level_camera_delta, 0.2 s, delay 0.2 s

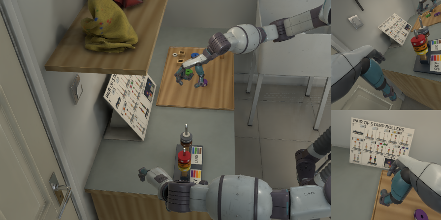R 72 1103 1393, -14 92 -36, -96 -4 28, 34, tips 23 20 139, 23 96 141, 9 54 93. L -71 1080 758, -15 97 20, 57 25 -78, 119, tips 22 14 152, 30 -130 154, 6 -130 154. Base. Camera 1225, -3 67 74, 100 4 0

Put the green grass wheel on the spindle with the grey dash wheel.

R512528626501521500501t501500500i499500500m500500499 L500500500m500500500 B500500500
